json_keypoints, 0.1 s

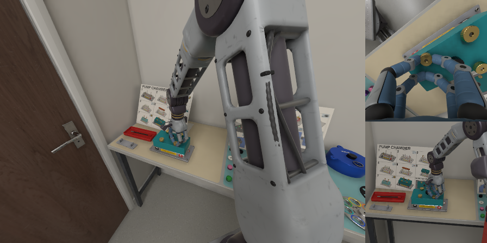R 771 29 97, 0 0 -100, 95 32 0, 17, tips 18 -16 146, 18 17 146, -18 3 141, -18 -6 142. Base. Head -18 33. Camera 297 162 541, 80 -26 -54, -31 -95 0
{"arm": {"points": [770.9, 29.5, 217.2, 753.5, 23.1, 97.1, 789.0, 35.1, 97.2], "thumb": [17.8, -16.1, 145.8], "index": [18.4, 17.4, 145.9], "middle": [-18.4, 3.5, 140.9], "ring": [-18.4, -5.6, 141.6]}, "base": [0.0, 0.0, 0.000], "head": [-0.319, 0.574]}

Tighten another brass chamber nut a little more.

{"arm": {"points": [769.6, 28.8, 217.7, 758.6, 26.4, 97.7, 781.1, 30.3, 97.7], "thumb": [18.1, 21.8, 120.7], "index": [18.4, -33.8, 106.6], "middle": [-18.4, -33.0, 110.9], "ring": [-18.4, 31.7, 111.4]}, "head": [-0.316, 0.574]}
